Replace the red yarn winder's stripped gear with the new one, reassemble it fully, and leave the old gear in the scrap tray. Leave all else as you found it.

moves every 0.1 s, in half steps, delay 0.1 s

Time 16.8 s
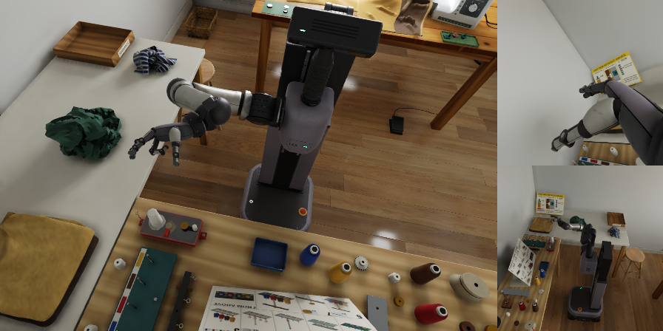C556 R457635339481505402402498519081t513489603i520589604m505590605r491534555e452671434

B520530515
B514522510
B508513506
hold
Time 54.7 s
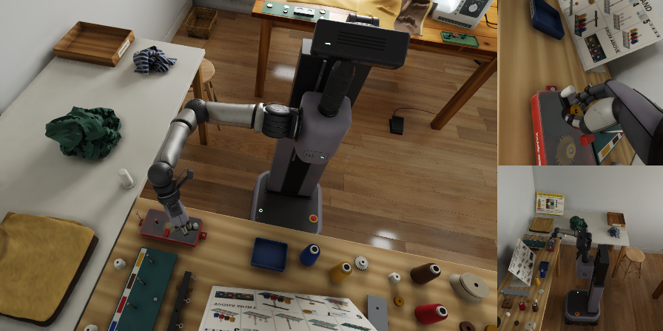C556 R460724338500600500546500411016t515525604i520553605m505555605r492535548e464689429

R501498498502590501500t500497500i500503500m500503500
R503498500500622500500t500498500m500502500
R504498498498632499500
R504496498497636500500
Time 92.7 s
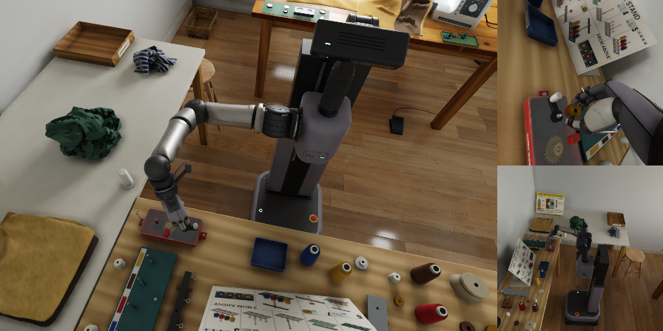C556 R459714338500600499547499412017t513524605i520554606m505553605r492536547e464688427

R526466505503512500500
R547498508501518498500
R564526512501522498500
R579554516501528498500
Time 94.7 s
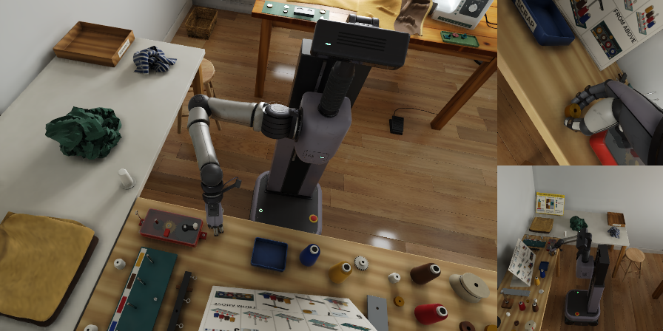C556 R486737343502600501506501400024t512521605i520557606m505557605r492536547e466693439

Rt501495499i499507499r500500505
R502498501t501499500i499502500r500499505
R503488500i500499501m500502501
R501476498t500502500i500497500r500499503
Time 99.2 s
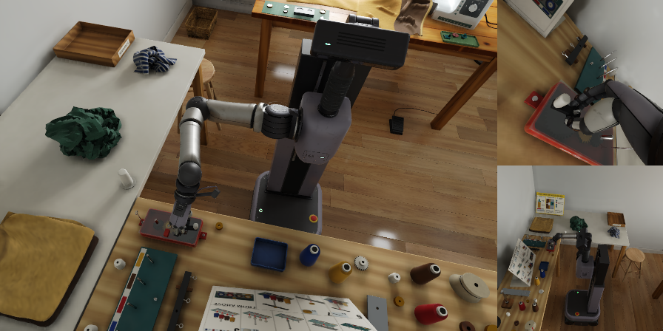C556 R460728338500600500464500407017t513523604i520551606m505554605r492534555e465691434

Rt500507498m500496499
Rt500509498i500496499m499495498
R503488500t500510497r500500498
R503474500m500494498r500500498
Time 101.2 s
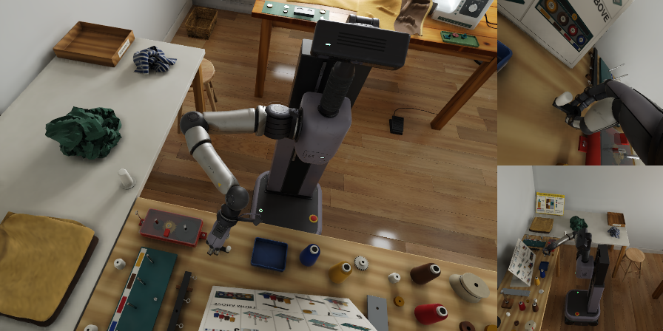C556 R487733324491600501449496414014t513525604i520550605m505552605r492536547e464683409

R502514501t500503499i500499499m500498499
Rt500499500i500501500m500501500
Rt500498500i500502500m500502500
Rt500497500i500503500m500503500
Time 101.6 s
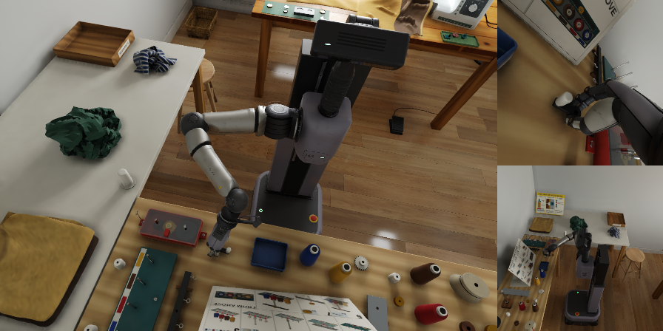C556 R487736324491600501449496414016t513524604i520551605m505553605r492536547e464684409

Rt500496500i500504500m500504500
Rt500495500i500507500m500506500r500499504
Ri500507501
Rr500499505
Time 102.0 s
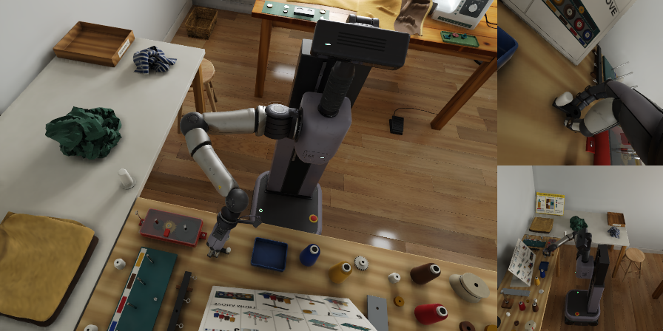C556 R487736324491600501449496414024t513520604i520556605m505558605r492536548e464684409

R501496498m501501500r500499504
R501482498r500499504
R500466500497504500500t500505500i500496500m500496500
R495454504494514498500i500497499m500498499
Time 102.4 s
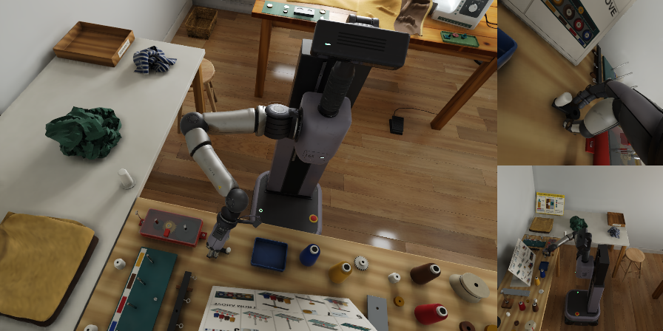C556 R487736323491600501449496414030t512518604i520560606m505561605r492534554e464684409

R487450507489528494500t500502500i500496500m500497500
R476452512488536493500t500502500i500498500m500498500
R466458514486540492500t501507498i500496499m500496499r500500499
R459464517486540492500t500502500i500499500m500499500r500500501
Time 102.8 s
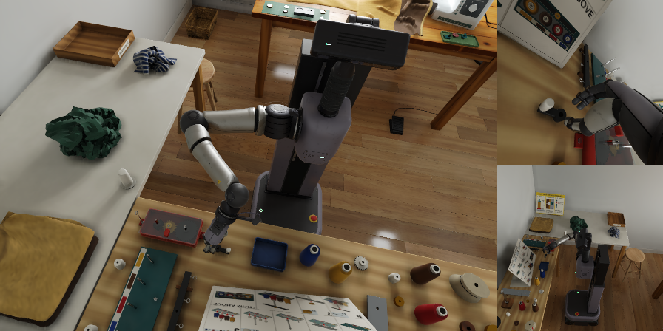C556 R485728324493600496438493422023t513522604i520556605m505557605r492534555e464683410

R455470519486540492500t500499500i500501500
R453474519485540493500r500500501
R451478521485540493500t500498501
R451480521485540493500
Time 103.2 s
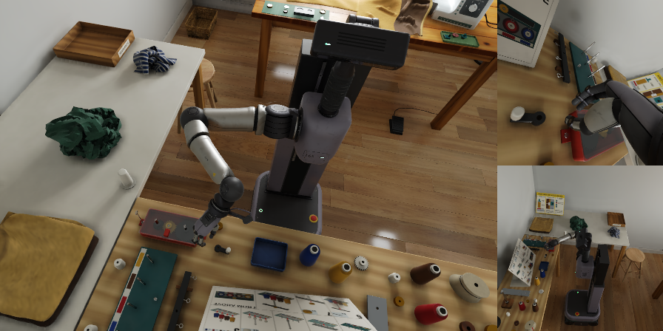C556 R477722327497599489421491440020t513523604i520556605m505556605r492534556e463683415

R450480519486542492500
R450482519486542492500
R448484521486540492500
R448484521485540493500
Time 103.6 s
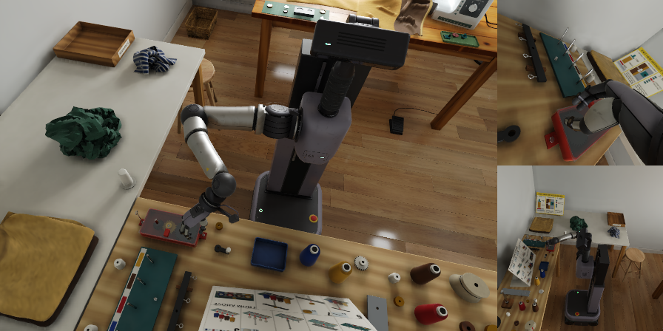C556 R468719330498598481408490462021t513522605i520556605m505556605r492534556e463685419

R448484521485540493500
R450484519486540492500
R451486521486540492500
R450488519486540492500
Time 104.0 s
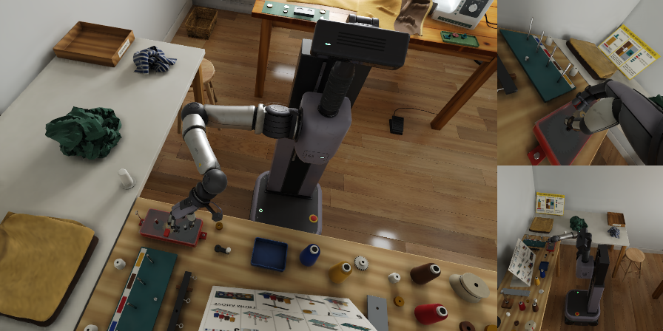C556 R459717334497596473401493486021t513522605i520556605m505556605r492534556e463686422

R451488521485540493500
R454492517488538493500
R462496516489532494500
R474498510492520497500
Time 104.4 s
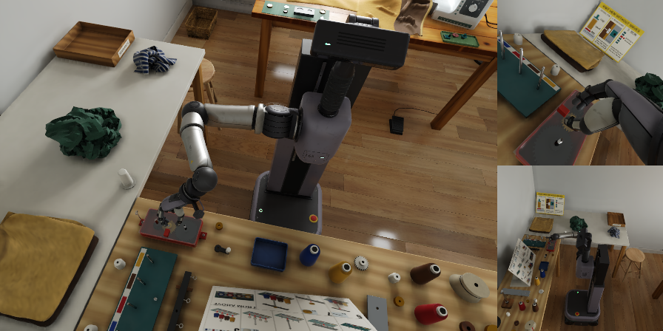C556 R450715337494594466401497510021t513522605i520556605m505556605r492534556e463686424

R488500506496510499500
hold
hold
hold
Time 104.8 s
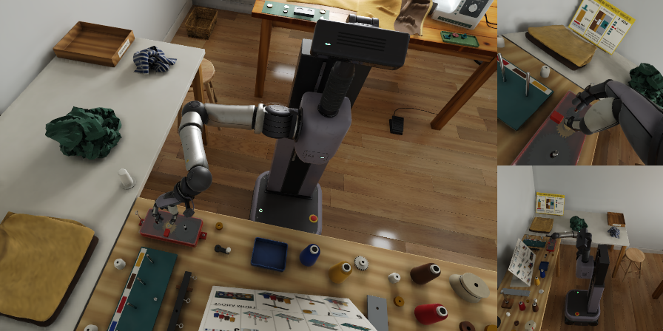C556 R447715338492593463402500519021t513522605i520556605m505556605r492534556e463687424

R504508495
R502520491
R498536486
R496546482
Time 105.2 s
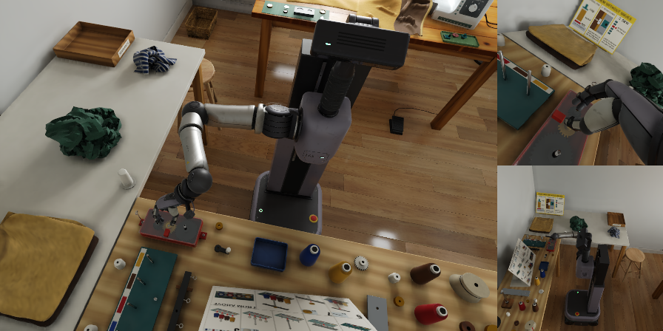C556 R447717337492593463402499519021t513522605i520556605m505556605r492534556e463687424

R496550482
R498544483
R500534487501500498500
R500522490t500505500i500497500m500496500
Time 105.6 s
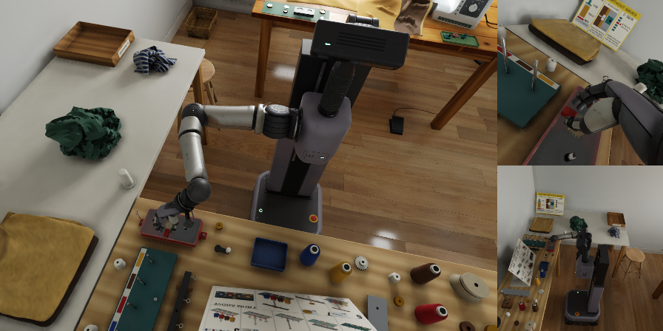C556 R446725334492593464402499519021t513522605i520556605m505556605r492534556e463686422

Rt500506500i500496500m500495500
Rt500506500i500496500m500495500
Rt500506500i500496500m500495500
Rt500501500i500496500m500499500
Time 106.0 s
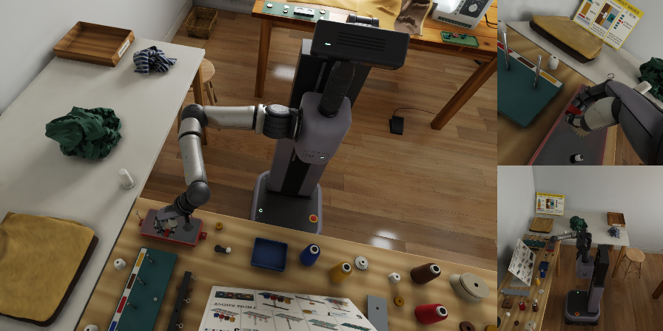C556 R446727333493593464402500519012t513527605i520553605m505552605r492534556e463686420

Ri500495500
Rt500508497i500498499m500496498r500500499
Rt501518494i499494498m499492497r500500498
Rt502525490i498490496m499488495r500500497
Rt503525489i498489495m499488494
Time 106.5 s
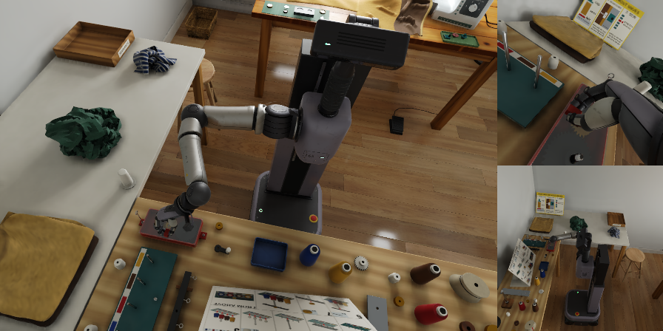C556 R446727333493593464402500519009t513529605i520551605m505551605r492534554e463686420

Rr500500498
Rr500500498
R500496500i498489496r500500498
R500484500r500500498
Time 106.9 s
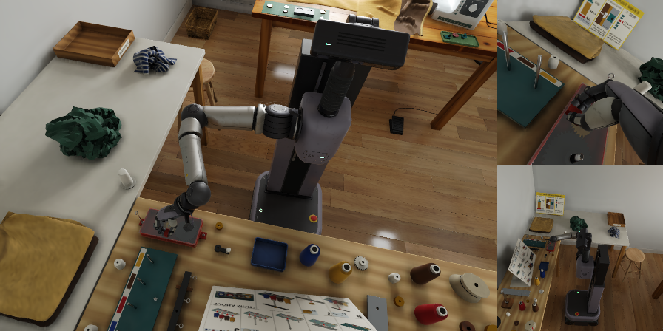C556 R446727333493593464402500519008t513530604i520551605m505551605r492534552e463686420

R502468501
R503450500r500500498
R503440500
R503432500
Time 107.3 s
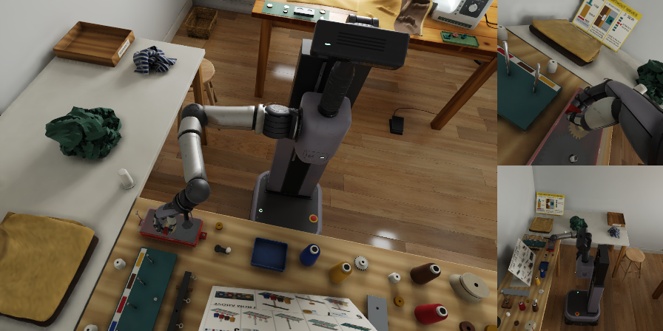C556 R446722333493593464402500519008t513530604i520551605m505551605r492534549e463686420

R502428501r500501498
R502424501
R499422502
R490430503
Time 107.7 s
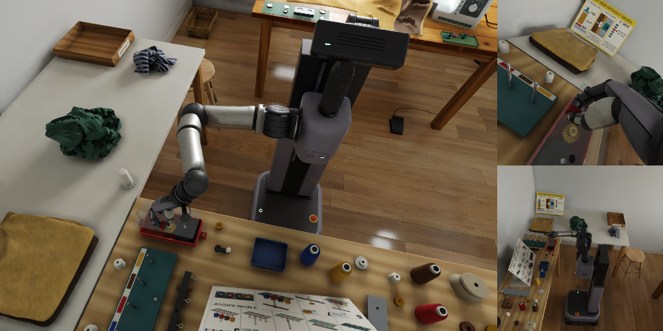C556 R445710333493593464402500519008t513530604i520551605m505551605r492535547e463684419

R475440509r500501499
R449456516
R423470524
R400486531
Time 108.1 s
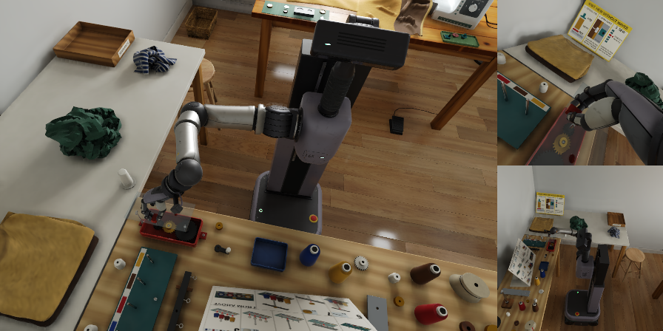C556 R440700335493593464402500519008t513530604i520551605m505551605r492536547e463682419

R383498536502500501500
R377508539
R377516539503500500500
R378522540
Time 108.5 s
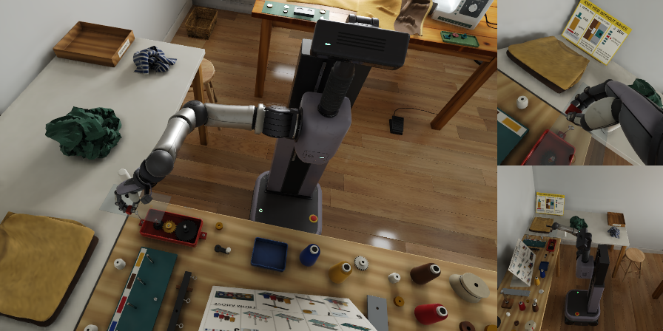C556 R420700341493593465402500519008t513530604i520551605m505551605r492536546e463684422

R379524538502500501500
R379528538
R381532537
R386542536502500501500
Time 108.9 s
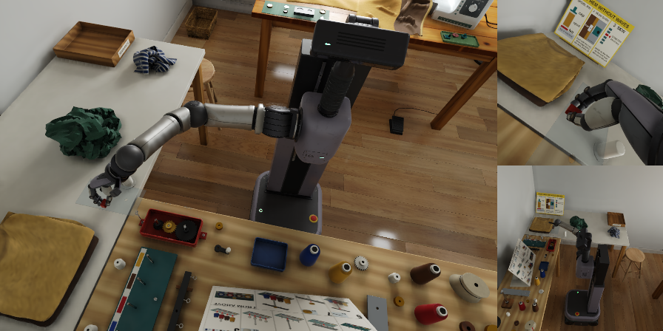C556 R398705348494594465402501519008t513530604i520551605m505551605r492536546e463684422

R394548532
R418556525
R444560517502502501500
R470566510
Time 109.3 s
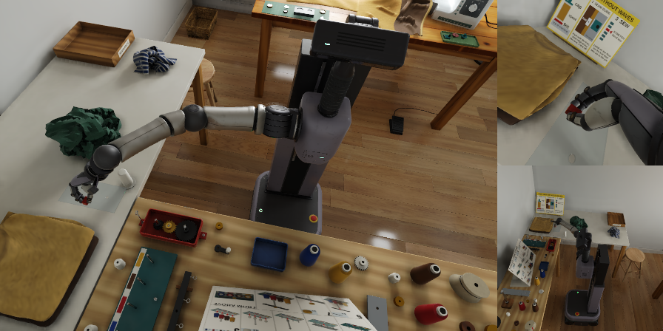C556 R381714353494594466402501519008t513530604i520551605m505551605r492536546e464682415

R489568504
R499568502
R503562500e497522500
R503554500
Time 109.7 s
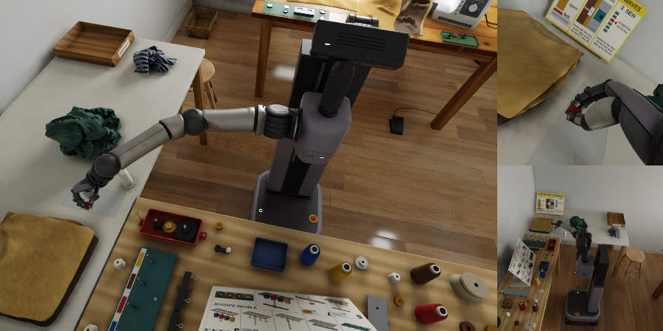C556 R378726354494594467402500519008t513530604i520551605m505551605r492536546e464684412

R503546500t502523490i498488495
R503534500
R504526501t501518493i498491497m500491496
Rt500506498i500497499m500497499
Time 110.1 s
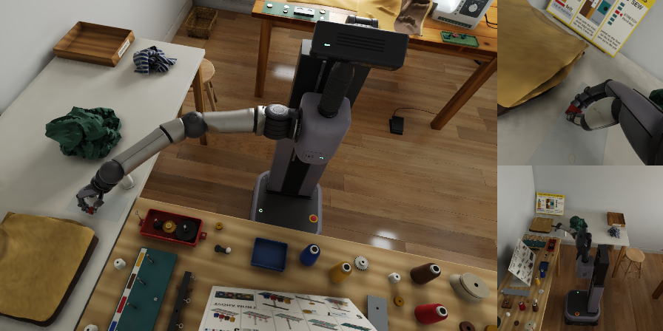C556 R378734354494594467402500520008t513530604i520551605m505551605r492536546e464686412

Rt500499500i500501500m500501500
Rt500498500i500502500m500502500
Rt500497500i500504500m500503500
Rt500497500i500504500m500504500
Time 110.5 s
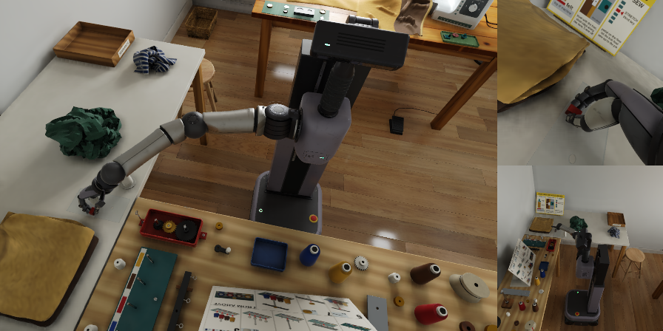C556 R378735354494594467402500520013t513527605i520553605m505552605r492536546e464687412

Rt500495500i500504500m500505500r500499504
Ri500501500m500505500r500498506
Rt500498500m500505501r500498507
R503484500
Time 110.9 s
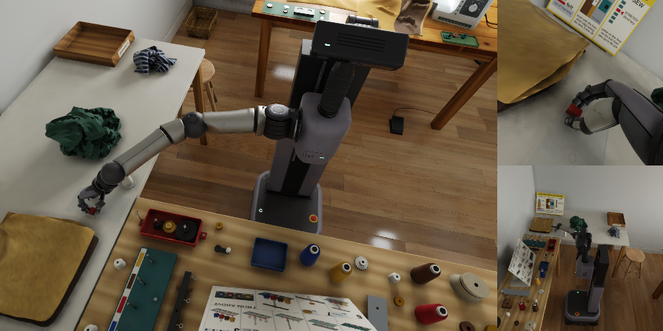C556 R378735354494594467402500520021t512523605i520556605m505557605r492534551e464687412

R503468500502498501500t500496500i500504501m500506501r500500503
R508452499504486505500i500504500m500503500
R517446498507474511500i500503500m500500499
R528448496509464512500m500498500r500500501
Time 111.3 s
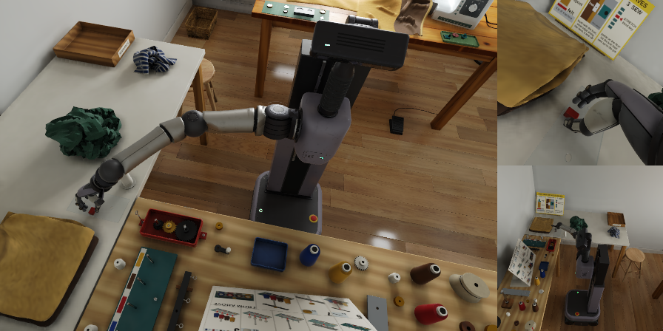C556 R379730354494594468401499515028t512520605i520559605m505562605r492534555e464686413

R538454494510458513500
R546458493510458513500
R549460492510458513500
R552464492510458513500e501508544
